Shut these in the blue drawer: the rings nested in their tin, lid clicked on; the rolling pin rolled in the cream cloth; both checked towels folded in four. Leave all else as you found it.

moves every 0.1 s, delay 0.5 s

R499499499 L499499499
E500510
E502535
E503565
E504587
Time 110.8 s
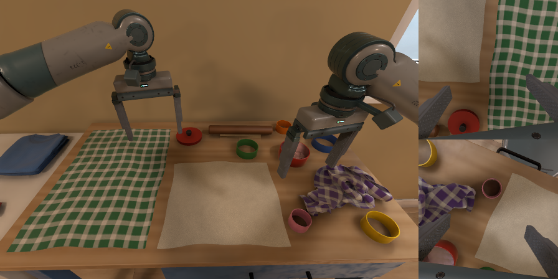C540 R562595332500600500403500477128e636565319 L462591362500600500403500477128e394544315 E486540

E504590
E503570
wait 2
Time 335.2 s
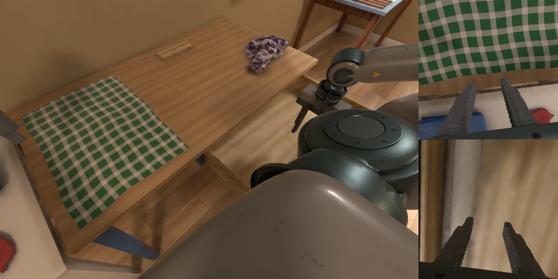C555 R580637352501600500432501573051e642535306 L377603326500600500568500427043e361526242 E457554

hold
hold
R498498499
R496497500
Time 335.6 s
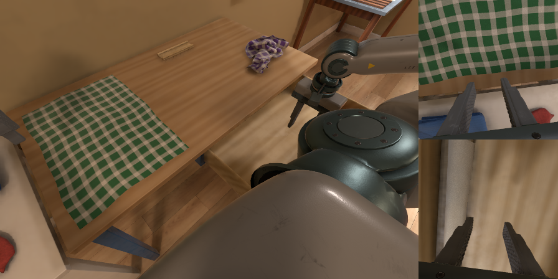C555 R578635354501600500432501573051e642535308 L377603326500600500568500427043e361526242 E457554

R491494502
R487492504501500500497
R482489507
R477486509e492510523
R470483511e491513529
R465481513
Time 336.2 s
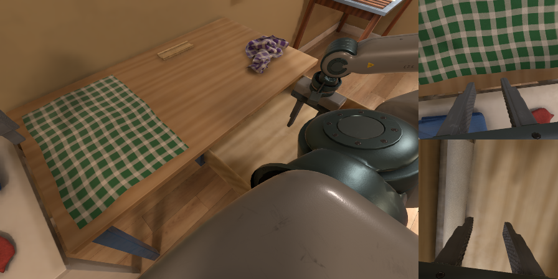C555 R577635354500600500432501573051e641535310 L377603326500600500568500427043e360526242 E457554

R459479514
R454479514
R451479513
R449480512
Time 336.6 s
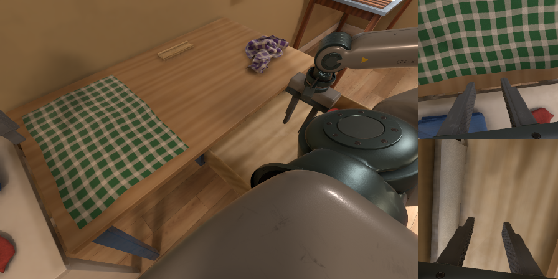C555 R571631357500600500432500574048e639538316 L377603326500600500568500427043e361526242 E457554

R448482511
R447483509500500501497
R446485508
R445486507
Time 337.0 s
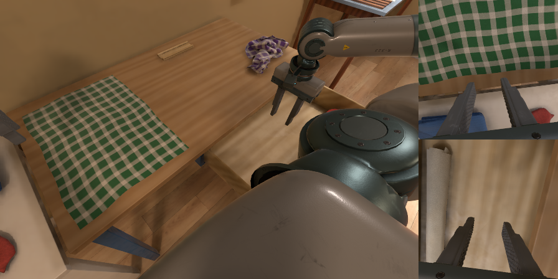C555 R558625362501600500432500574048e633543330 L377603326500600500568500427043e360526242 E457554

R445487507
R445488507
R445489507
R444490506
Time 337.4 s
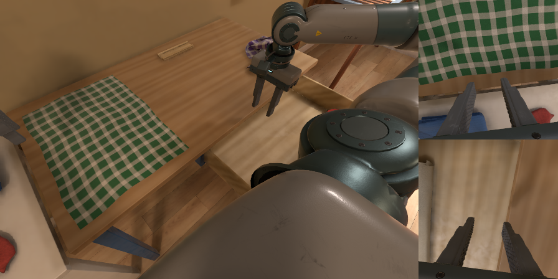C555 R543620365500600500432500573046e625547342 L377603325500600500568500427043e361526242 E457554

R444492506e440512536
R444494506e441509532
R444496506 L500501499
R444497505500500500497 L501503499
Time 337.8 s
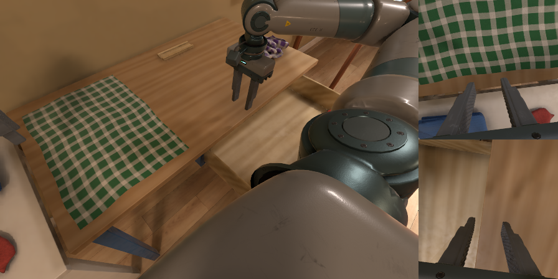C555 R523616369500600500432500574045e605555361 L377603325500600500568500427043e361526242 E457554

R444498505500500500497 L501508499
R444499505 L501512499
R443500505 L501516499
R444500505 L501518499
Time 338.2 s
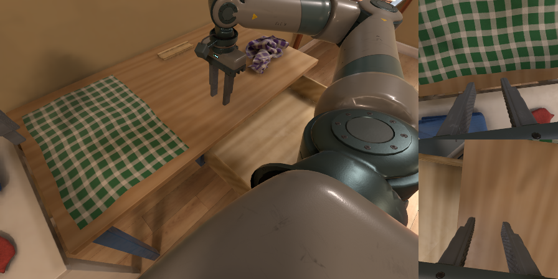C555 R508614371500600500432500574045e592558370 L378603325500600500568500427043e361526242 E457554

R444501505 L502520499
R444502506 L502521499
R444505506 L502522499
R445508507 L501522499
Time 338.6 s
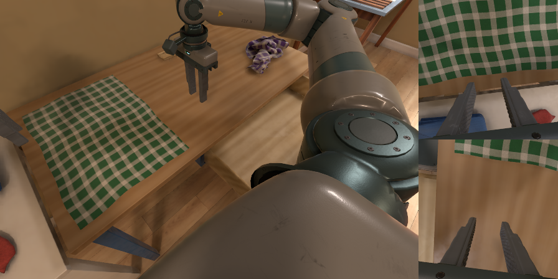C555 R487614373500600499432501574042e568561379 L378606325500600500568500427043e361528242 E457554

R446513508e447505500 L501522499
R448516509 L501521500500500500497
R452519509 L502521500
R457520508501500501497 L502521500
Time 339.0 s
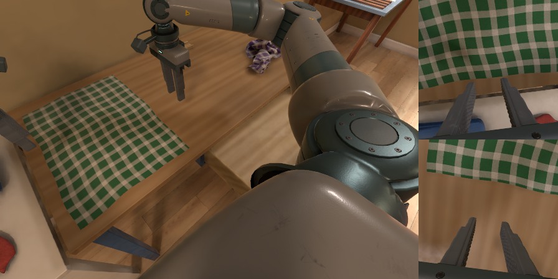C555 R469614376501600499432501574042e550563381 L379613326500600500568500427043e360532243 E457554

R466523506 L502521499
R475524505 L501521500
R484524503 L502520500
R491521502 L502517500
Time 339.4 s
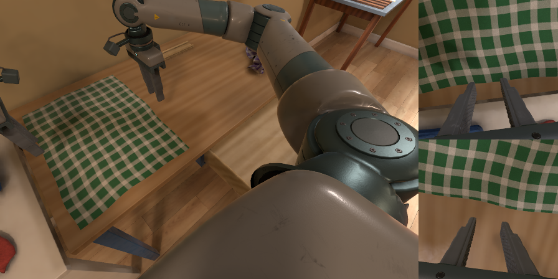C555 R452619379501600499432501574042e534565381 L379620326500600500568500427040e360536244 E457554

R495516500 L501512499500501500500
R498511499 L501509499
R499508499 L501508499
R499507499 L501508499
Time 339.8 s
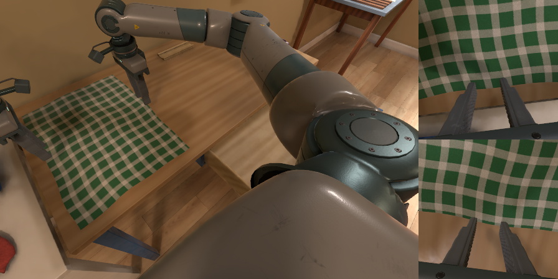C555 R442625381501600499432501574039e526567380 L379626326500600500568500427040e360539245 E457554

R500507499 L501507499
R500506499 L500506499
R501504499
L500502499501500500497
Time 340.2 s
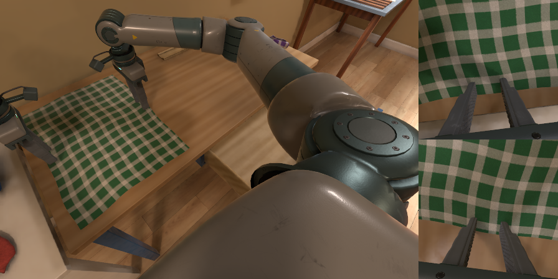C555 R439632382500600500432500574039e524571379 L380632326500600500568500427040e360542246 E457554

hold
hold
hold
hold
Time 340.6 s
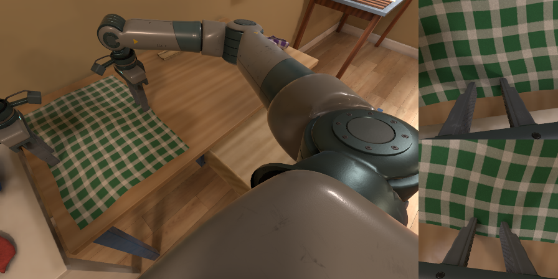C555 R439634382500600500432500574039e524572379 L380634326500600500568500427040e360543246 E457554

hold
R501502499500500500496 L500502499500500500497
hold
hold
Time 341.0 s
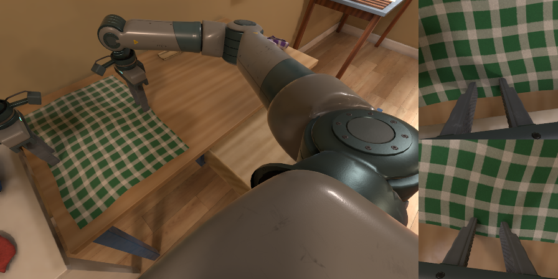C555 R438634382500600500432500574039e524572379 L380634327500600500568500427038e360544247 E457554

hold
R501502499500500500495 L500502499500500500496
hold
hold
hold
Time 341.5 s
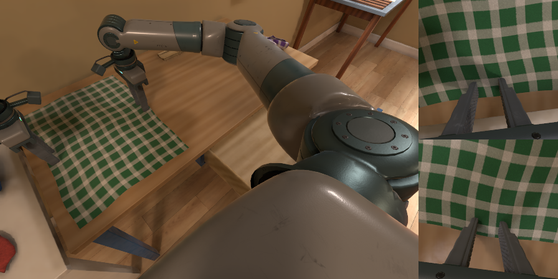C555 R438634382500600500432500574036e524572379 L379634327500600500568500427035e360544247 E457554

R500502499500500499496 L500502499500500500495
hold
hold
hold
R501502499500500500496 L500502499500500500496
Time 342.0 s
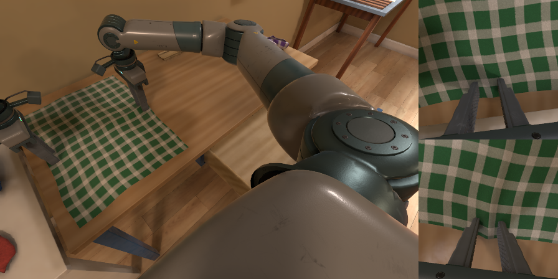C555 R439634382500600500432500574031e524572379 L379634327500600500568500427032e360544247 E457554

hold
R501502499500500500496 L500502499500500500495
hold
R501502499500500500495 L500502498500500500495
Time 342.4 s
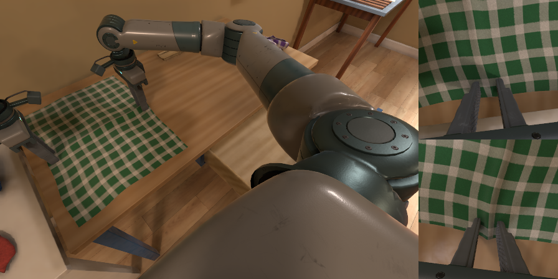C555 R438634382500600500432500574027e523572379 L379634327500600500568500427027e360544247 E457554

hold
R501502500500500500496 L501502498500500500494
hold
R501502500500500500497 L500502498500500500496
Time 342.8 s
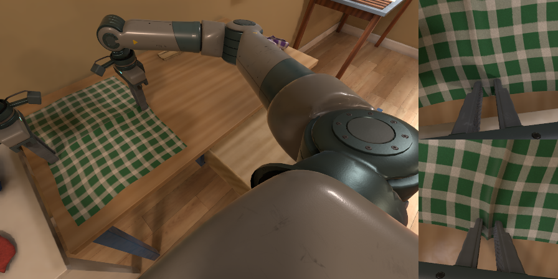C555 R438634382500600500432500574020e523572379 L379634327500600500568500427020e360544247 E457554

hold
R501502499500500500497 L499502498500500500496
hold
hold
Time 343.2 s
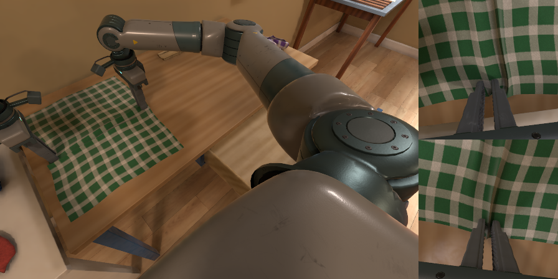C555 R438634382500600500432500573012e523572379 L380634327500600500568500427012e360544247 E457554

hold
hold
hold
hold
